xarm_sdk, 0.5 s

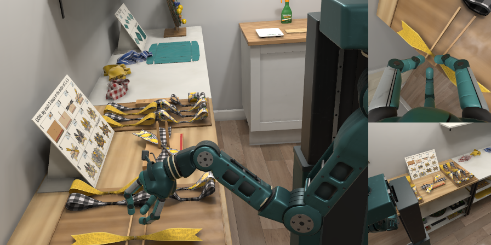R -39 -538 958, -4 -51 -86, -5 86 -51, 24, tips 0 -20 152, 18 10 153, -18 10 153. Base. Camera 865 -369 1633, -90 -4 -42, -1 100 -7
arm.set_servo_cartesian([-39.3, -537.8, 957.8, -149.1, -3.3, -178.8])
arm.set_gripper_position(138)
arm.move_thumb(0.0, -20.4, 152.5)
arm.move_index(17.5, 10.1, 152.9)
arm.move_middle(-17.5, 10.1, 152.6)
base.move(0.0, 0.0, 0.0)

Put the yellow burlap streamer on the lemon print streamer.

arm.set_servo_cartesian([-33.5, -538.1, 958.3, -149.0, -0.2, -179.5])
arm.set_gripper_position(136)
arm.move_thumb(0.0, -20.5, 152.4)
arm.move_index(17.5, 10.4, 152.9)
arm.move_middle(-17.0, 10.1, 153.0)
